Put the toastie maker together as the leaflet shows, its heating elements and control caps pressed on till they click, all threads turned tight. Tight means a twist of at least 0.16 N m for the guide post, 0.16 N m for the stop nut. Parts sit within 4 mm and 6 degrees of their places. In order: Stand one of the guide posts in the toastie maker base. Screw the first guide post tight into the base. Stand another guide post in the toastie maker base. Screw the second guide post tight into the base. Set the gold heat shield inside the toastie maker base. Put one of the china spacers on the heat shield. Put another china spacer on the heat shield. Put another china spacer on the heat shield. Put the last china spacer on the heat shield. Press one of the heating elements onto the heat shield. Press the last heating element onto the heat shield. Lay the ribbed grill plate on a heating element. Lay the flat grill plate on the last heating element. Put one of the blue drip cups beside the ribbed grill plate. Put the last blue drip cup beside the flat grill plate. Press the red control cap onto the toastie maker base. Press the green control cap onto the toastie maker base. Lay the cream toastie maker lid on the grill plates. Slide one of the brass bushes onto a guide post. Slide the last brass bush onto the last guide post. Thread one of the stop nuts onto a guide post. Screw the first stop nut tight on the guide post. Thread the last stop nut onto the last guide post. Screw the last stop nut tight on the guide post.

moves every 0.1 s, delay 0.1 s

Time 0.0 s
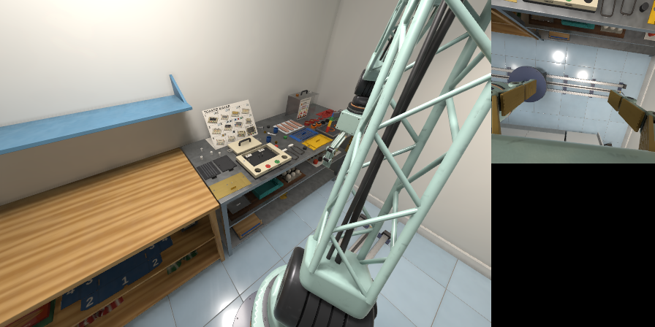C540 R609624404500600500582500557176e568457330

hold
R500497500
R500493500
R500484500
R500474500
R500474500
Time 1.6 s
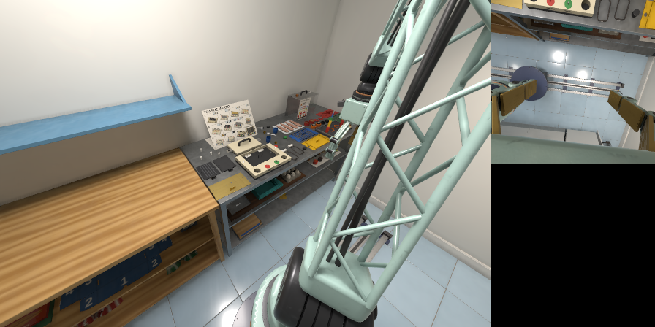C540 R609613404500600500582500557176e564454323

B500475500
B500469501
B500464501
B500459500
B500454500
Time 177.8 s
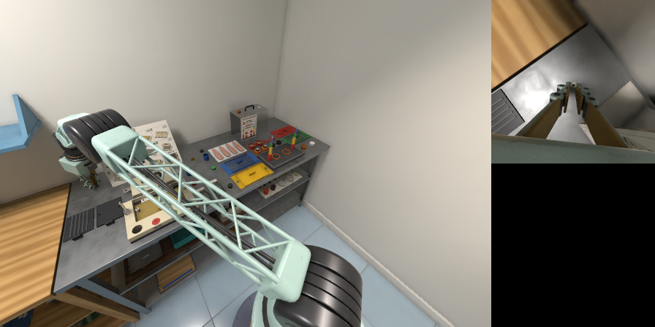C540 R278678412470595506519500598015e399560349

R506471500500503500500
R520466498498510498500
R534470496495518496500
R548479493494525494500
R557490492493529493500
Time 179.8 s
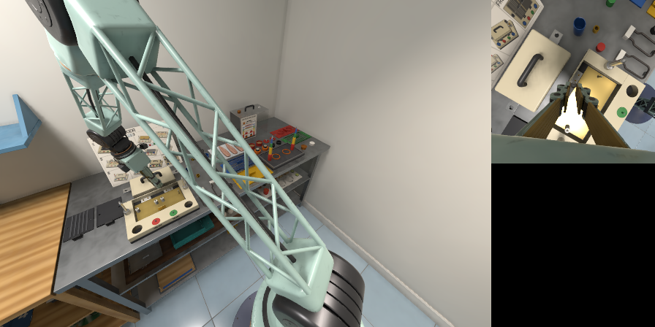C540 R384660398514598516582498443015e437492337

R550500494506527496500
R535503496504519496500
R519507498502511497500
R507509500501505497500
R502508500
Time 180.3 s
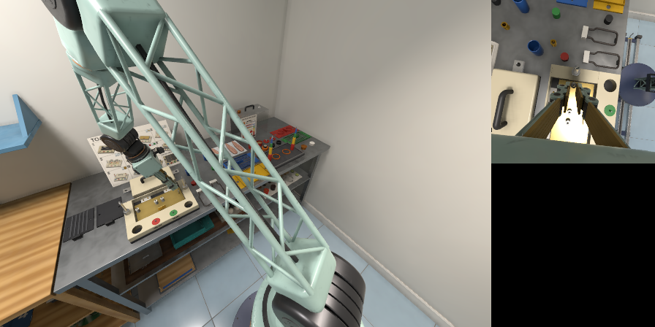C540 R403661395524596517557501418015e442487337

hold
hold
R500500500
hold
hold
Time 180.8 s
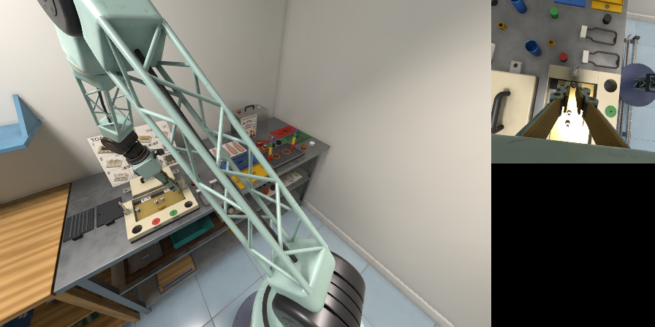C540 R403663395525595517556500417015e440489337

hold
R500501500
R500503500
R500506500
R500507500
R500509500
R500510500
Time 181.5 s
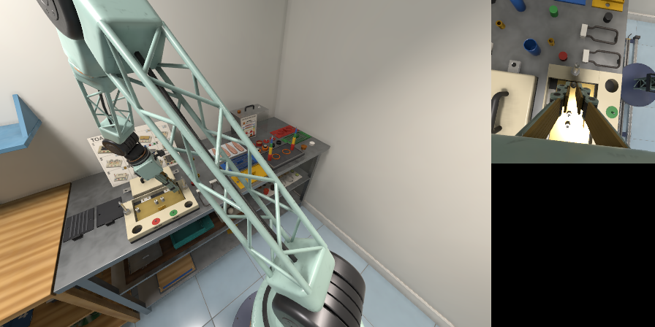C540 R403665395525595517556500417015e439491338

R500514500
R500516500
R500514500
R500508500
R500503500
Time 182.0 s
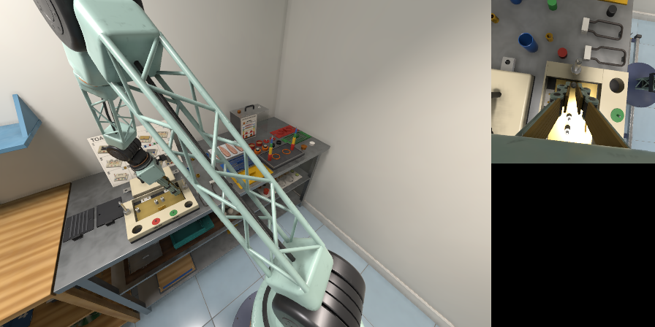C540 R403672395525595517556500417015e436495340

R500501500
hold
hold
R500500500500500500510
R500500500500500500508
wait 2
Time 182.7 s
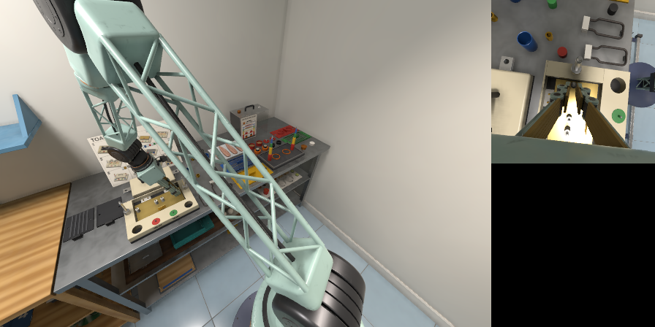C540 R403673395525595517556500417016e436495341

hold
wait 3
R500496500
R500490500
R500478500
R500467500
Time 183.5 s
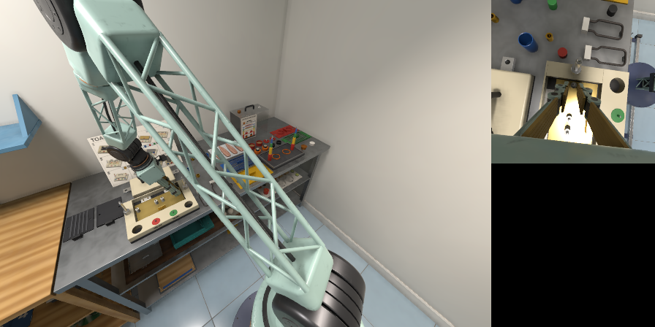C540 R403671395525595517556500417023e437494340

R501457500499499500500
R504454502498497500539
R512456507496490499500
R520460512494483499500
R526471515492477500500
